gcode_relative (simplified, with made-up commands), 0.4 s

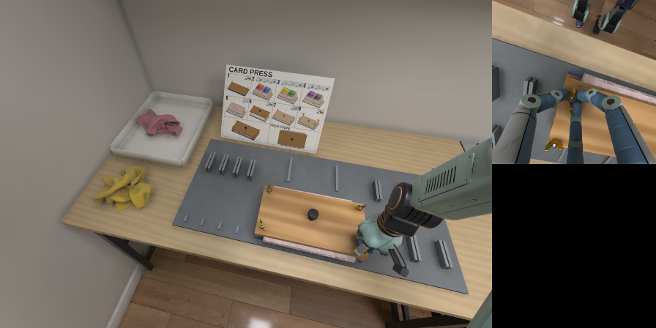R 329 -47 83, 0 0 -100, 20 98 0, 14, tips 0 -19 147, 12 7 147, -9 10 149. Base. Camera 44 228 738, 60 14 -79, 23 -97 0

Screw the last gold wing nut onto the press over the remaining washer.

G91 G1 X0.8 Y0.0 Z-0.4 A-0.3 B0.1 C-46.9 S0.0
M100 (thumb) 0.0 10.2 -4.5
M100 (index) -12.4 -7.1 -7.1
M100 (middle) 10.4 -6.4 -8.0
